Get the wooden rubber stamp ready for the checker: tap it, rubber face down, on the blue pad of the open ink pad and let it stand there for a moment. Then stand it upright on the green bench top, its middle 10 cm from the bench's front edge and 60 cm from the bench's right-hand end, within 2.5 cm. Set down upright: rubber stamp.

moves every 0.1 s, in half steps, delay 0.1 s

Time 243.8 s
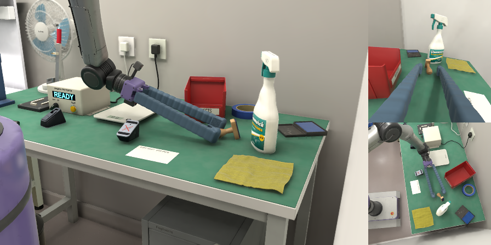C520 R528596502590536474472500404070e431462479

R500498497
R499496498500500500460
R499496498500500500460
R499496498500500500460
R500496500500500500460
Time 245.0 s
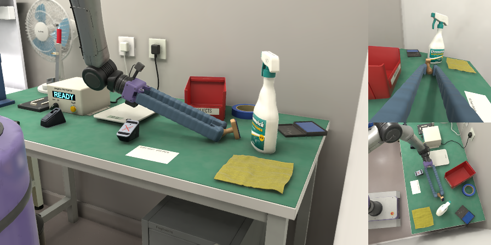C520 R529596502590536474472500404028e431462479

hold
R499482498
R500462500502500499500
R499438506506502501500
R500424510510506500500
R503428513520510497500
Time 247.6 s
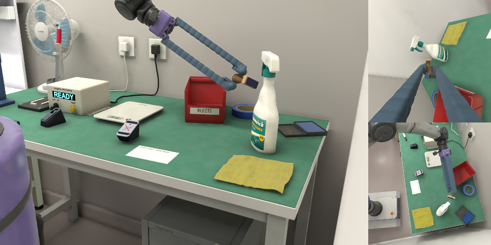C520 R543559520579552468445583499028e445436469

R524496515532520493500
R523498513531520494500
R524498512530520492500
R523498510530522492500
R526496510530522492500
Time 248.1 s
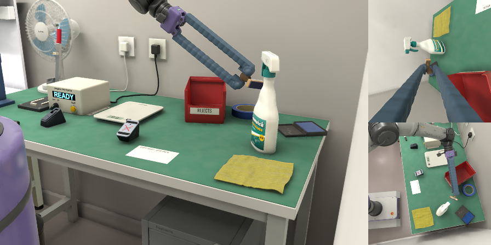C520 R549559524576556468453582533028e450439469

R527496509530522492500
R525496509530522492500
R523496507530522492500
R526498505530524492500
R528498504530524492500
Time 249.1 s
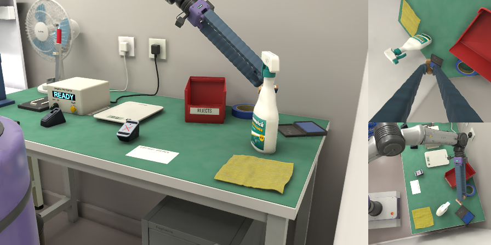C520 R564559528569565467490553584028e462445468

R530498500527526492500
R532498498527526492500
R532498498527526492500
R530498497527526492500
R532498496527526492500
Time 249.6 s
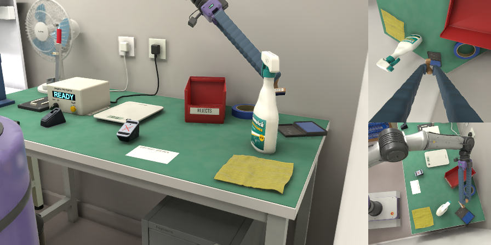C520 R573560528565569467516530594028e469449467

R532496496527526492500
R534498494527526492500
R535500493527526492500
R535500493524526492500
R537498492524528492500
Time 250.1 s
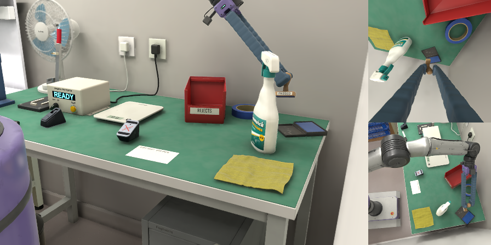C520 R583560526561572468543503590028e477452465

R538500491525528493500
R540500492524528492500
R543504490525528490500
R545512490524528492500
R547520489522524493500
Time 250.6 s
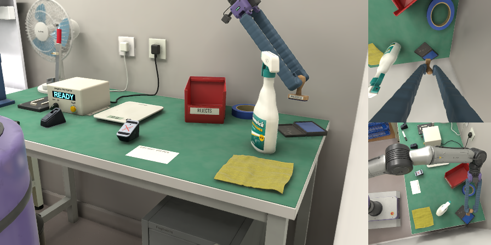C520 R594563524557576469565481573028e486458463

R548532491518520494500
R540546492511512494500
R528552496
R513540497
R504526499
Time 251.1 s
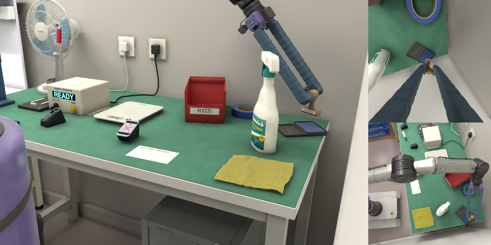C520 R603574523556577469572473564028e492468462

R500510500
hold
R499496498501500502500
hold
hold
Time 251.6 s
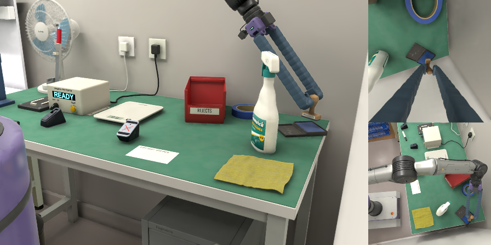C520 R604577523557577470571473565028e492470462

hold
R499494498
hold
R499492498
hold
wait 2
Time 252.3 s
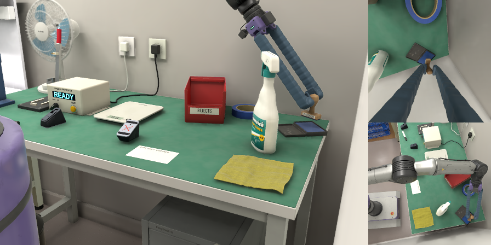C520 R604576523556577470571473565028e492470462

R498504497500502500500
R498512497
R500520497
R499522496
R499520496
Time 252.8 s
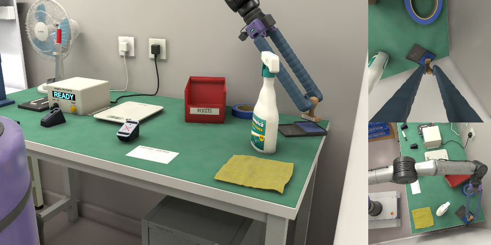C520 R604580522556577469572473564028e493474463

R499516498
R499512498
R499508498
hold
R499500498500500500540
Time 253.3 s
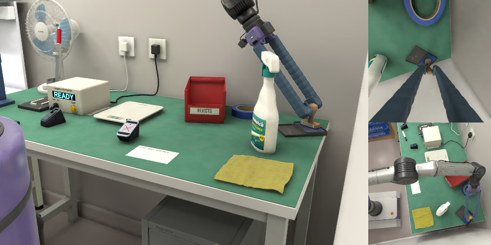C520 R604584522557577469572473564028e493475463

R499500498501500502540
R499500498501500502540
hold
hold
hold
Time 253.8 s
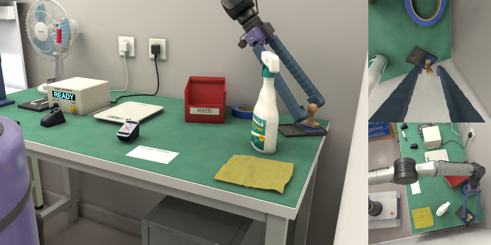C520 R603585522556577470572473564070e493475463

hold
hold
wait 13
R500494497496496501500
R502494496494492502500
R502496496490486503500
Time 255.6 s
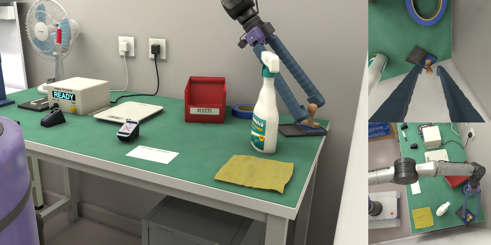C520 R604584522556577469570475567070e493475463

R502494493486480505500
R502492496484476505500
R504490495482474506500
R501494494482474506500
R502496493485474507500
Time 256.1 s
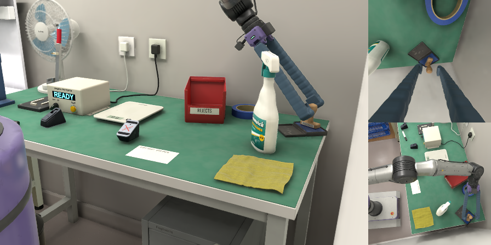C520 R605584521559575470555490583070e492470463

R502492496486478505500
R500492497488484504500
R500496497492490503500
R501496494494492502500
hold
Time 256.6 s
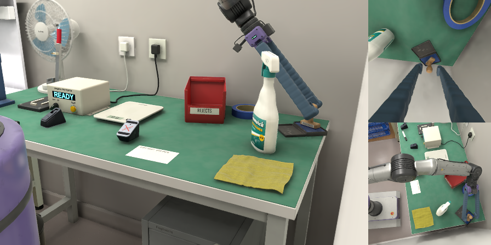C520 R605583521561574472543499590070e492466462

hold
hold
R499496498501500502460
R499494498500500500460
R500496500500500500460
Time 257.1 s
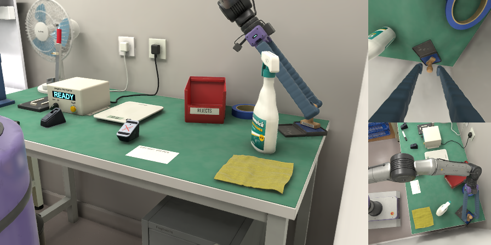C520 R605583520561574472542500591052e492465462

R500498500500500500460
R499496498502500499470
hold
R499494498500500500500
hold
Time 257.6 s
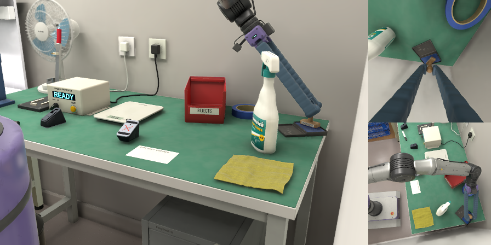C520 R605583520561574472542500591027e492465462

hold
hold
R499478498
R496460498
R484432499
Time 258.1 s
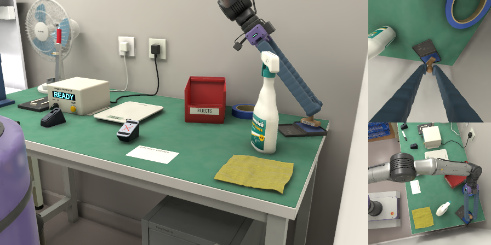C520 R605579521561574472542500591027e491463461

R470416498
R440420498
R414440496
R395466495498500501500
R388486495498498501500
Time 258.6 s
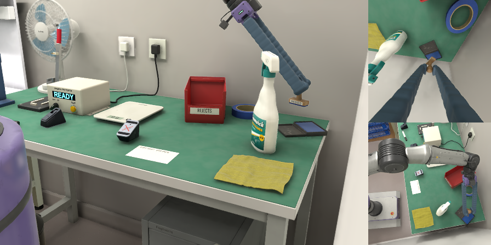C520 R588563521562574474540499592027e480440459

R387496491498496504500
R387496491498494504500
R389496490498492504500
R389496490500490503500
R387496488500490503500
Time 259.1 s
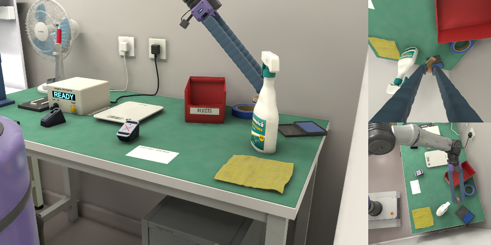C520 R561564519564573478533499594027e466426458

R388496485498490504500
R389496487498490504500
R390496489498490504500
R389494487498488504500
R389496484498488504500
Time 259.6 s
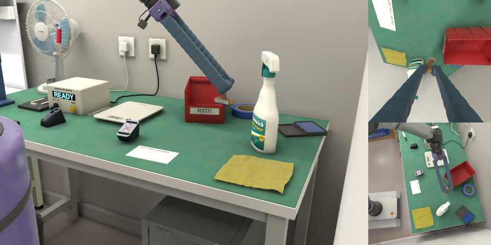C520 R528563516567573487520499598027e444410453

R390498481500488503500
R390496481500486503500
R390496479498486504500
R391496476497488502500
R391498476497488502500
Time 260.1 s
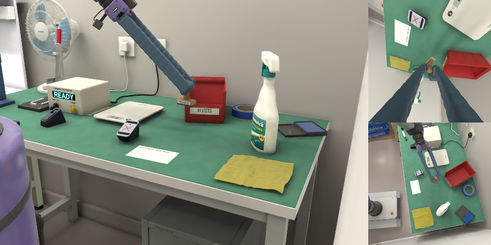C520 R498563511568574496506499600027e425401448

R390496479497488502500
R391496476500488503500
R391496476500490503500
R391496473497490502500
R392498472497490502500
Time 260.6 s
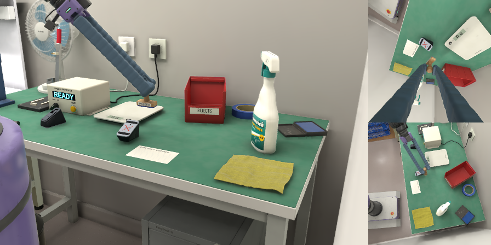C520 R468563505568574504494500600027e407395442

R392500472500492503500
R394502470500494503500
R404522473497496502500
R419542477497498502500
R445558484
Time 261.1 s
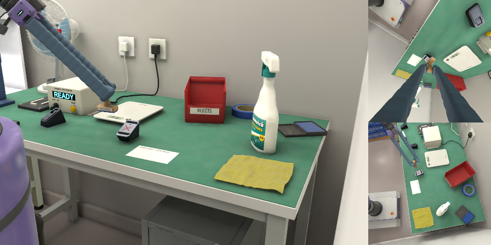C520 R442568498567574508488500599027e389397438

R470558490500500503500
R489546496
R496530498
R499512498
hold
